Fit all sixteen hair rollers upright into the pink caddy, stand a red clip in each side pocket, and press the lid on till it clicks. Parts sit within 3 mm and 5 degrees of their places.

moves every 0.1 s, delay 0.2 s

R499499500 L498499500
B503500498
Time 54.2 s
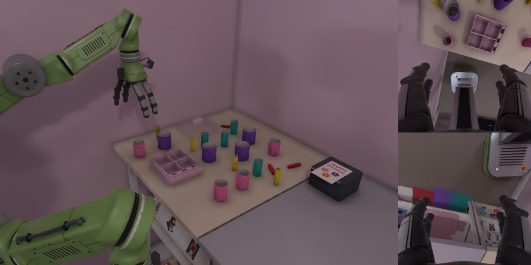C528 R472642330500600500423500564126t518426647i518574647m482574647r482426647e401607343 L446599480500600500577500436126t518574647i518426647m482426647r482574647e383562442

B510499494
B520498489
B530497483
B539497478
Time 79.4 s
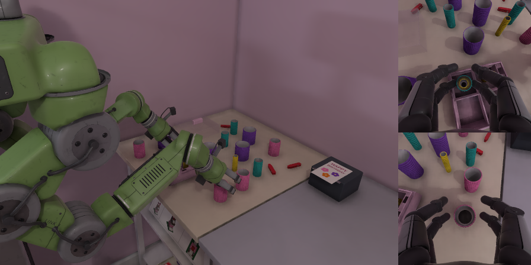C528 R517646443541577549576500435059t518462647i518538646m482538647r482462647e435619363 L480645493560577522535500406026t518521647i518479647m482478647r482521647e379627447

Rt500501500i500499500m500499500r500501500 Lt500507500i500492500m500491500r500510500
Rt500503500i500497500m500496500r500503500
Rt500505499i500494499m500494499r500506499
Rt500502500i500499500m500498500r500502500
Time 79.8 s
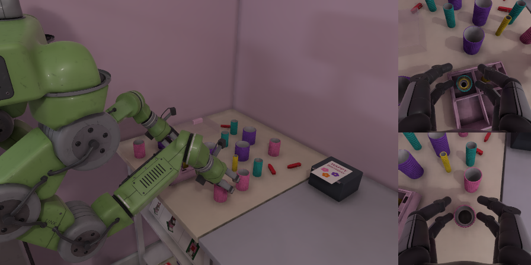C528 R517646443541577549576500435047t518469647i518532646m482532647r482468646e435619363 L480645493560577522535500406048t518532647i518468647m482469646r482531646e379627447

Rt500502500i500498500m500498500r500502500
R500495500t500505499i500493499m500492498r500508498 L500494500
R499486500t500510497i500486497m500485496r500515496e504502503 L501484501
R496475504500498500500t500499500i500501500m500499500r500501500e509505507 L510475507500501500500
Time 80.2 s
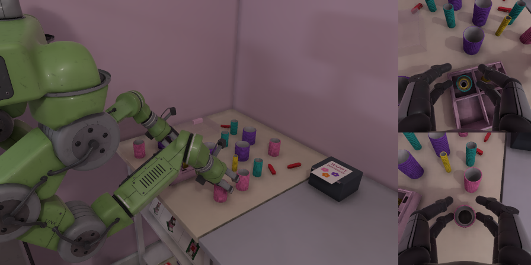C528 R517646443541577549576500435038t518473646i518527646m482528646r482472646e435619363 L480645493560577522535500406049t518532647i518468647m482468646r482532646e379627447

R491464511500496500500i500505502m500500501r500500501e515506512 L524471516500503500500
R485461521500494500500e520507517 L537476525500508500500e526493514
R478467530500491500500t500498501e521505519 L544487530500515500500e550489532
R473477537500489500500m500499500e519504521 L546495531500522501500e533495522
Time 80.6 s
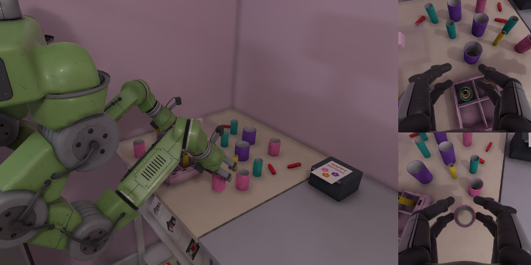C528 R514633447539576551579500439037t518473646i518526647m482528647r482471647e440621368 L489635499562576520530500405049t518532647i518468647m482468646r482532646e391623454

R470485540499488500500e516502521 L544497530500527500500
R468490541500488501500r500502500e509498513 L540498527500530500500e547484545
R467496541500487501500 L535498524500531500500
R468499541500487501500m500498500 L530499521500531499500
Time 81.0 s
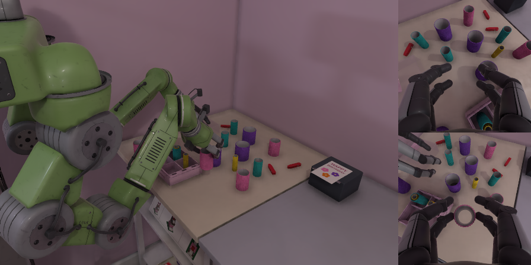C528 R502626463531576556588499452039t518472647i518527647m482528647r482472647e447622375 L507634510564577496495500400049t518532647i518467647m482468646r482532646e411616470

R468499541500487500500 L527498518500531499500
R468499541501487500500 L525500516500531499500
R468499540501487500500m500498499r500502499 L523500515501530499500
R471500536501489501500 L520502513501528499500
